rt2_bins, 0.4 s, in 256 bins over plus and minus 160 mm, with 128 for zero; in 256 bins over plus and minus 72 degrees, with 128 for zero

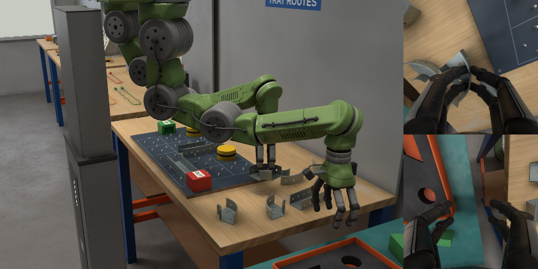R 378 -557 910, 0 0 -100, 14 99 0, 69, tips 18 -43 146, 18 43 146, -18 43 146, -18 -43 147. L 394 -218 906, 1 -1 -100, 45 89 0, 0, tips 18 5 145, 18 -8 146, -18 -11 145, -18 3 144. Base. Camera -325 -1295 1475, 39 86 -34, 91 -42 -2

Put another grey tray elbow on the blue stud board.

0 128 128 128 128 128 128 114 128 128 128 128 128 128 128 128 128 128 128 128 128 128 137 128 128 128 255 128 128 128 128 128 128 128 128 128 128 128 128 128 128 128
